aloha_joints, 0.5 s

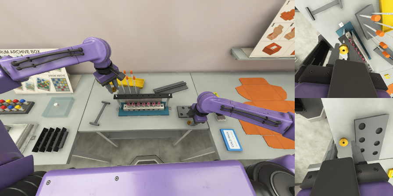R joints 81 81 78 134 -79 -91 -7, 352 -276 48, 0 1 -100, 100 -2 0, 41. L joints 116 44 71 107 -40 -103 135, 471 152 224, -1 0 -100, 69 -73 -1, 25. Torso joints 806. Base. Head -3 56. Camera 121 -3 649, 56 -3 -83, -5 -100 0
[2.032, 0.762, 1.244, 1.871, -0.692, -1.789, 2.355, 0.27, 1.420, 1.405, 1.359, 2.337, -1.375, -1.582, -0.120, 0.44, 0.806, 0.000, 0.000, 0.000, -0.048, 0.979]

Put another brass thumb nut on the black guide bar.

[2.033, 0.762, 1.244, 1.871, -0.691, -1.790, 2.356, 0.16, 1.375, 1.363, 1.314, 2.298, -1.473, -1.508, -0.291, 0.44, 0.806, 0.000, 0.000, 0.000, -0.047, 0.978]
